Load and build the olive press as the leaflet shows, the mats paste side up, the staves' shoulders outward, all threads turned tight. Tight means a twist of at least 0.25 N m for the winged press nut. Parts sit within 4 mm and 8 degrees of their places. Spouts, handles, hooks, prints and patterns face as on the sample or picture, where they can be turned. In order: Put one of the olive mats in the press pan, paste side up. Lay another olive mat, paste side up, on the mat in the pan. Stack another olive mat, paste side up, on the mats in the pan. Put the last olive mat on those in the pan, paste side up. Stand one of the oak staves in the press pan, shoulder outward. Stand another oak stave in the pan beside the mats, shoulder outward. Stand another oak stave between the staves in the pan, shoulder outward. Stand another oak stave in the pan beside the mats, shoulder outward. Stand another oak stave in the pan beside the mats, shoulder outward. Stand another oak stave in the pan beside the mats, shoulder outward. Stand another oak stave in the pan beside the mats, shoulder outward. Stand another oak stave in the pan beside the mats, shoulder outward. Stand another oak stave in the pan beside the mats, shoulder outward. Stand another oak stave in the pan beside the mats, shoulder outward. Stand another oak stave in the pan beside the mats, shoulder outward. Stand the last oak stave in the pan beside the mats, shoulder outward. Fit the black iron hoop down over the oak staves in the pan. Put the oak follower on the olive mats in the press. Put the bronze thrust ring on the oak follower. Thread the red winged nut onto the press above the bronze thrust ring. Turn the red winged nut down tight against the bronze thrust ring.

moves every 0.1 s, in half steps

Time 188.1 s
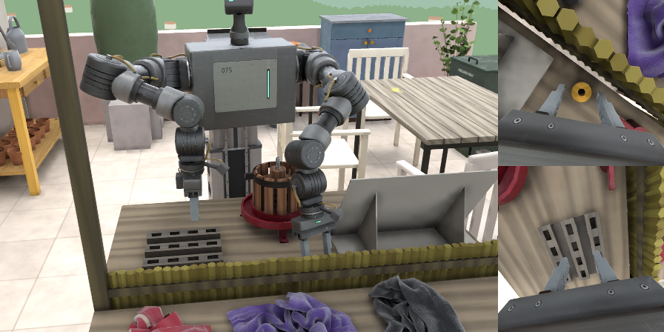C524 R462668540500600500508500400046e409574552 L546695520512597478413500452058e569595576

L494534501
L497534502
L500524500
L501514502
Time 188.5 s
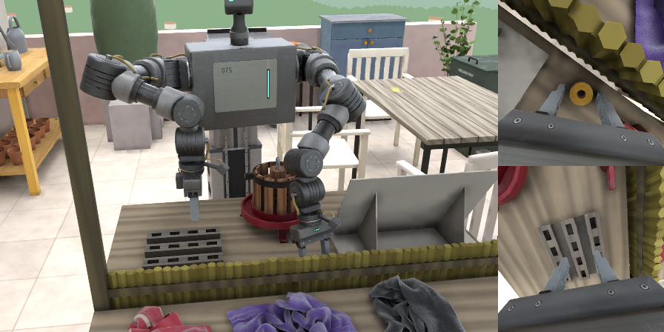C524 R462668540500600500508500400046e409574552 L545701520512597478412500452058e567600576

hold
hold
L500498500500500500460
L500498500500500500460
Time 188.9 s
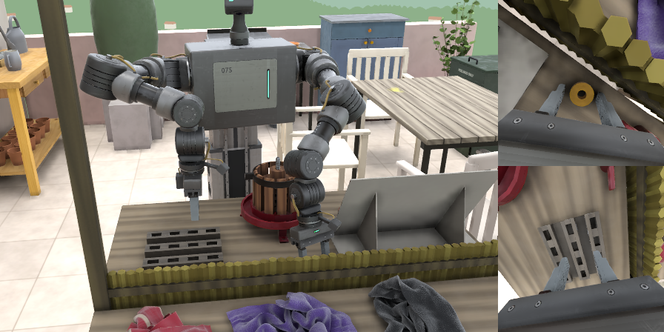C524 R462668540500600500508500400046e409574552 L545702520512597478412500452056e567600576

L500500500500500500460
L500500500500500500460
L500500500500500500490
L500500500500500500490
L500500500500500500490
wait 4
